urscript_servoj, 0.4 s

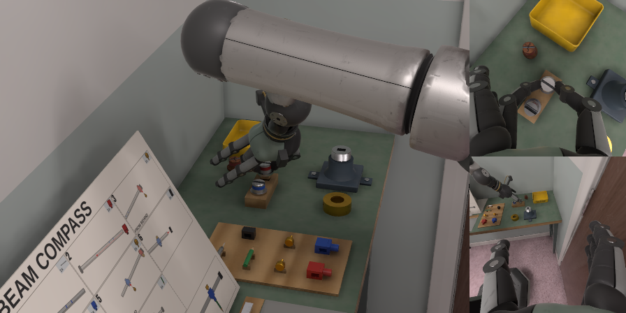R joints -5 56 44 137 -80 8 173, 464 -297 296, 65 58 -50, 68 -74 2, 126, tips 0 -75 145, 23 74 147, 0 74 147, -23 74 147. L joints 99 38 -125 95 -34 -20 -139, 691 199 52, 57 -12 -81, -19 -98 0, 17, tips 0 18 144, 23 -94 136, 0 -17 146, -23 -93 137. Torso joints 705. Base. Camera -457 796 778, 80 -37 -48, -43 -90 -2
servoj([-0.0796, 0.9691, 0.7596, 2.3861, -1.3881, 0.1400, 3.0128]) # right
rq_move(0) # right
set_thumb([0.000, -0.075, 0.145]) # right
set_index([0.023, 0.074, 0.147]) # right
set_middle([0.000, 0.074, 0.147]) # right
set_ring([-0.023, 0.074, 0.147]) # right
servoj([1.7354, 0.6636, -2.1833, 1.6581, -0.5935, -0.3436, -2.4199]) # left
rq_move(220) # left
set_thumb([0.000, 0.018, 0.144]) # left
set_index([0.023, -0.094, 0.136]) # left
set_middle([0.000, -0.017, 0.146]) # left
set_ring([-0.023, -0.093, 0.137]) # left
set_torso([0.705])
set_base([0.000, 0.000, 0.0000])

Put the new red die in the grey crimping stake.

servoj([-0.0814, 0.9669, 0.7588, 2.3854, -1.3878, 0.1383, 3.0096]) # right
servoj([1.7865, 0.5164, -2.1115, 1.6787, -0.7462, -0.3603, -2.2351]) # left
rq_move(250) # left
set_thumb([0.000, -0.005, 0.133]) # left
set_index([0.023, -0.081, 0.144]) # left
set_middle([0.000, 0.020, 0.125]) # left
set_ring([-0.023, -0.085, 0.142]) # left
set_base([0.000, 0.000, 0.0001])
